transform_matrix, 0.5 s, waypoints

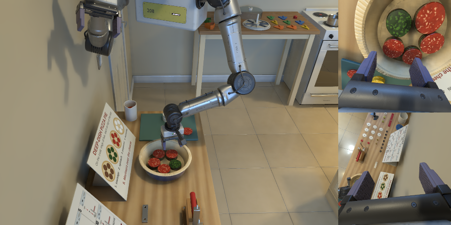R 609 22 727, 64 32 -70, 70 -63 35, 94. L 349 153 101, 1 0 -100, 63 -78 0, 69. Base. Camera 1296 525 1044, -74 -30 -60, -39 92 1
right matrix: 0.335 0.695 0.636 0.609 0.709 -0.631 0.315 0.022 0.620 0.345 -0.705 0.727; gripper: 0.094
left matrix: 0.778 0.628 0.006 0.349 0.628 -0.778 0.000 0.153 0.004 0.004 -1.000 0.101; gripper: 0.069
base: 0.000 0.000 0.000

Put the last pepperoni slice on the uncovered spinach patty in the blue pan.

right matrix: 0.335 0.695 0.636 0.609 0.709 -0.631 0.315 0.022 0.620 0.346 -0.704 0.727
left matrix: 0.811 0.585 0.004 0.160 0.585 -0.811 -0.002 0.155 0.003 0.004 -1.000 0.081; gripper: 0.070
